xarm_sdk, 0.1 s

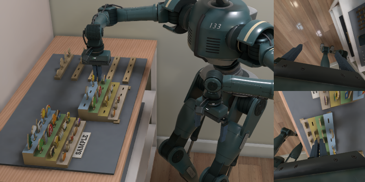R 494 -231 176, -1 0 -100, 67 -75 -1, 4. L 369 282 130, 0 0 -100, 0 -100 0, 110. Base. Camera 1393 1149 1129, -53 -66 -53, -77 64 -2
right.set_servo_cartesian([493.9, -230.7, 175.8, -179.6, 0.4, 41.7])
right.set_gripper_position(30)
left.set_servo_cartesian([368.9, 282.4, 129.9, -180.0, 0.0, 0.0])
left.set_gripper_position(850)
base.move(0.0, 0.0, 0.0)

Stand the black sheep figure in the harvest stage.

right.set_servo_cartesian([507.9, -189.3, 161.4, -179.7, 0.2, 41.8])
right.set_gripper_position(0)
left.set_servo_cartesian([368.9, 282.3, 130.2, -180.0, 0.0, 0.1])
